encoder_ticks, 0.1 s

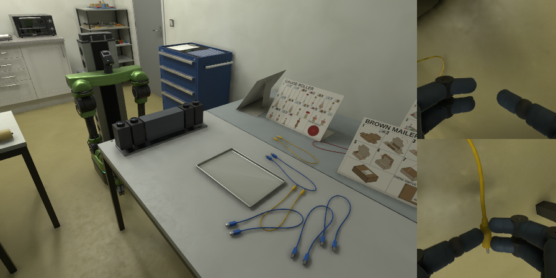R joints -4 -4 95 6 -110 18, 449 -199 126, 34 -8 -94, 91 -22 35, 5, tips 0 -12 129, 12 11 130, -12 11 130. L joints 1 -16 126 -23 -85 -120, 399 241 245, 8 -21 -97, 50 86 -14, 22, tips 0 20 130, 12 -19 130, -12 -19 130. Torso joints 22. Base. Camera 1931 -592 1479, -66 55 -51, 63 77 3
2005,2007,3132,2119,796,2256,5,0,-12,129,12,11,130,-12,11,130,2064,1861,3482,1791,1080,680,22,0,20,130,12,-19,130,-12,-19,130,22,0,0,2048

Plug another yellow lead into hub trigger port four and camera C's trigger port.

2005,2007,3132,2119,796,2256,0,0,-9,127,12,9,129,-12,9,129,2064,1861,3482,1791,1080,680,22,0,19,130,12,-19,131,-12,-19,131,22,0,0,2048
